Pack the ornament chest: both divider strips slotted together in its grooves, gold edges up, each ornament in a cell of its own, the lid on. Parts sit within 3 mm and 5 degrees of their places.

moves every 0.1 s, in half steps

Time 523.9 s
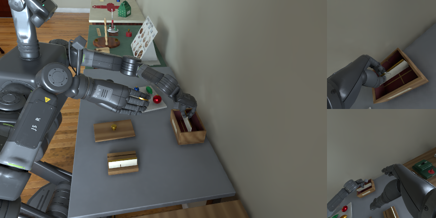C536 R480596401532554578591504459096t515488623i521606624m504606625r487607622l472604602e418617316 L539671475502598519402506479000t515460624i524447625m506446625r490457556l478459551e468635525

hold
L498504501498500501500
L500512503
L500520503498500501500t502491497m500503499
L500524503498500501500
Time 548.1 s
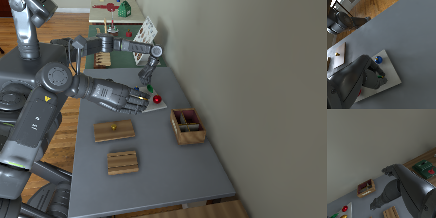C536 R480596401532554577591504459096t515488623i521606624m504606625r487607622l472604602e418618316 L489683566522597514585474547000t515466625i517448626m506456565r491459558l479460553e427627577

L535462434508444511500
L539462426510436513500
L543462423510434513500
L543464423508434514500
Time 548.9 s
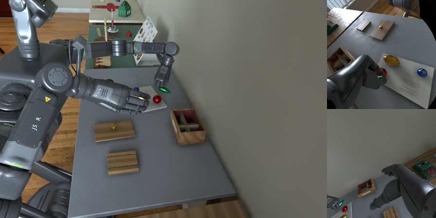C536 R480596401532554577591504459096t515488623i521606624m504606625r487607622l472604602e418618316 L503669537483595527523477595000t515466625i517448626m506455564r490458558l479459552e448627563

L541472427500432517500e536492465
L541474427499432516500t502490497i500502498e532494469
L540476430498434514500
L539478431495434514500
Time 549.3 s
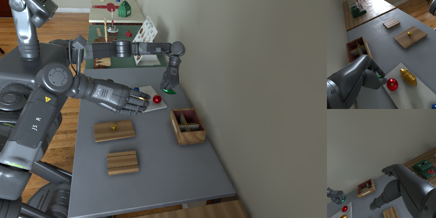C536 R480596401532554577591504459096t515488623i521606624m504606625r487607622l472604602e418618316 L511664522463592514482477596000t515466625i517448626m506455564r490458558l479459552e454626557

L539480431492432513500
L539482431491432514500
L537484432490432513500
L535486434488432511500
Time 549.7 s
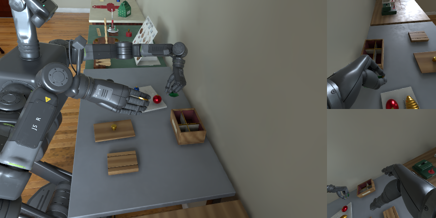C536 R480596401532554577591504459096t515488623i521606624m504606625r487607622l472604602e418618316 L519661508453587490443478579000t515466625i516448626m506455564r490458558l479459552e456627553

L535488434489432508500
L534488432486432508500e493506508
L533490430486432508500
L531492432485434506500
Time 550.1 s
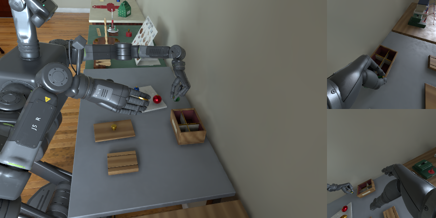C536 R480596401532554578591504459096t515488623i521606624m504606625r487607622l472604602e418617316 L526659493458583462415479548000t515466625i516448626m506455564r490458558l479459552e455628554

L531494434485434504500
L529494438484438502500
L524496445486444501500
L515502456488458501500
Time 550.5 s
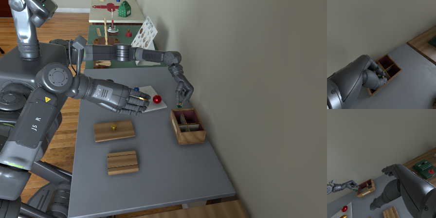C536 R480596401532554577591504459096t515488623i521606624m504606625r487607622l472604602e418618316 L532658480477577441403480512000t515466625i516448626m506455564r490458558l479459552e454630555

L510504470491470502500
L506502485496484501500
L501500494
L499498498500498500500
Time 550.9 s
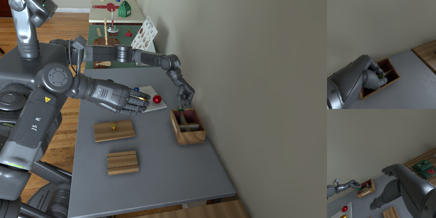C536 R480596401532554578591504459096t515488623i521606624m504606625r487607622l472604602e418618316 L534659476485575435402480499000t515466625i516448626m506455564r490458558l479459552e455631554

L498498501
hold
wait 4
L495498504
hold
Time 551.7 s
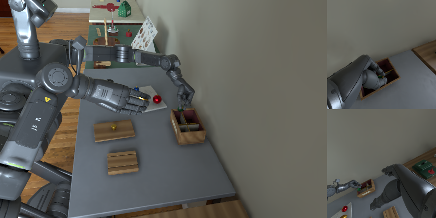C536 R480596401532554578591504459096t515488623i521606624m504606625r487607622l472604602e418618316 L534659476485575435402480499000t515466625i516448626m506455564r490458558l479459552e455631554

hold
hold
L500508503497496502500
L502520503495494504500
L503534508494494505500e495512504
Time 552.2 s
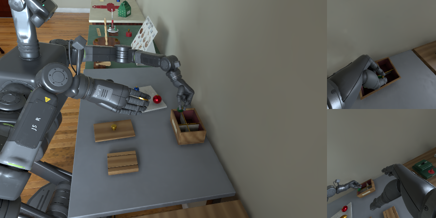C536 R480596401532554578591504459096t515488623i521606624m504606625r487607622l472604602e418618316 L535661476486574434402479497000t515466625i516448626m506455564r490458558l479459552e454632554

L502544509495494504500
L498552511
L496554508
L496548508
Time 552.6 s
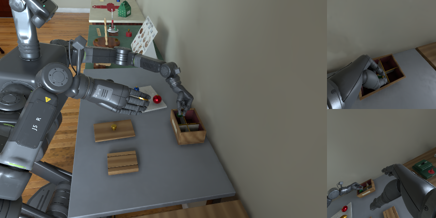C536 R480596401532554577591504459096t515488623i521606624m504606625r487607622l472604602e418618316 L535670477486572432403477495000t515466625i516448626m506455564r490458558l479459552e453636555

L496542508
L498528507
L498516504
L498506501
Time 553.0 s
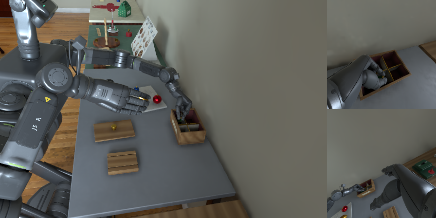C536 R480596401532554578591504459096t515488623i521606624m504606625r487607622l472604602e418618316 L535677478486572432403477495000t515466625i516448626m506455564r490458558l479459552e452639555

hold
hold
hold
Lt502492498i500502499
Lt501497499i500501500
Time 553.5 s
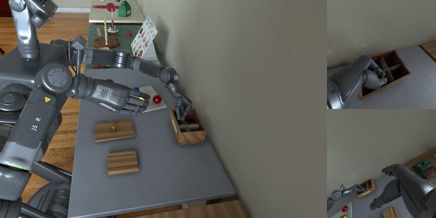C536 R480596401532554578591504459096t515488623i521606624m504606625r487607622l472604602e418618316 L535677478486572432403477495000t515466625i516448626m506455564r490458557l479459552e452639555

Lt500501500i500499500
Lt500501500i500498501
Lt500502500
Lt500502500i499497501
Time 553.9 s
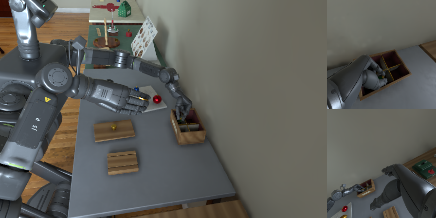C536 R480596401532554578591504459096t515488623i521606624m504606625r487607622l472604602e418618316 L535677478486572432403477495003t515469625i516446626m506455564r490458557l479459552e452639555

Lt500505500i499493500m500500502r500500501l500500501
Lt500503499i499492499m500501505r500500502l500501502
Lt500500499m500501507r501503504l500502507
Lt500497500i499494499m500500503r500501506
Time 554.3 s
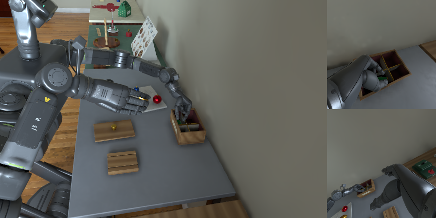C536 R480596401532554578591504459096t515488623i521606624m504606625r487607622l472604602e418618316 L535677478486572432403477495008t515472624i516440626m506456569r490459560l479461555e452639555

Lt500497500i500498499m500500502l500500506
Li500498500m500500503r500499503l500500505
Lr500500502l500500504
Lt500499500
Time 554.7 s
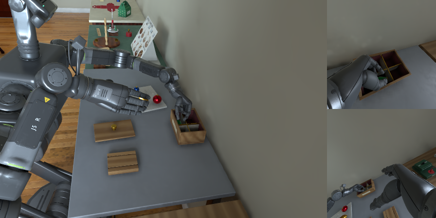C536 R480596401532554578591504459096t515488623i521606624m504606625r487607622l472604602e418618316 L534677478486572432403477495006t515469624i516439625m506456573r490459566l479462562e452639555

L500498503m500500501l500499502
L500490503i499498501
L501480504m500500501
L501468504
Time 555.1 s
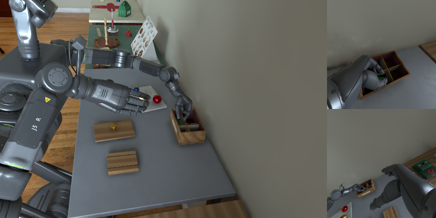C536 R480596401532554578591504459096t515488623i521606624m504606625r487607622l472604602e418618316 L535676478486572432403477495006t515468624i515438626m506456574r490460566l479461563e452638555

L498462501l500500499
L497466500i500501499l500500498
L497472500
Ll500500498
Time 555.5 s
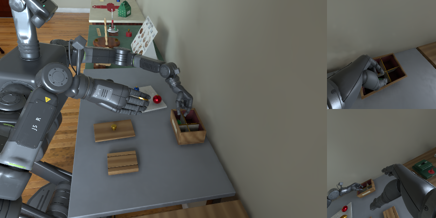C536 R480596401532554578591504459096t515488623i521606624m504606625r487607622l472604602e418618316 L535669478486572432403477495006t515468624i515439625m506456574r490460566l479461561e452636555

L498492501
hold
hold
L487494512507514500500t500506500i500493500
L474492525516528498500t500512500i500488500
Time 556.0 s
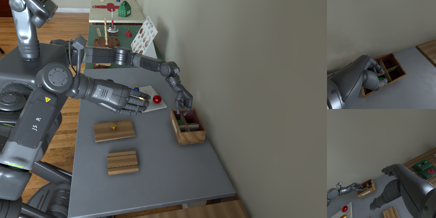C536 R480596401532554578591504459096t515488623i521606624m504606625r487607622l472604602e418618316 L534669479484573433403477497008t515469624i515437625m506456574r490460566l478461560e452636555

L460486540524542495500t500516500i500483500e493474518
L452486546528550494500t500518500i500483500e492470519
L445486551531556492500t500518500i500483500
L441490551534560489500t500516500i500485500
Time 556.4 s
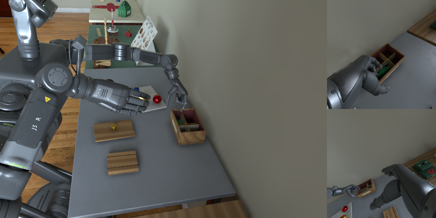C536 R480596401532554578591504459096t515488623i521606624m504606625r487607622l472604602e418618316 L525667488470584455405479524039t515490625i515416625m506456574r490460566l478461560e451631559

L439492553535562486500
L438492551532560483500
L437496552528560481500
L435498553529560478500
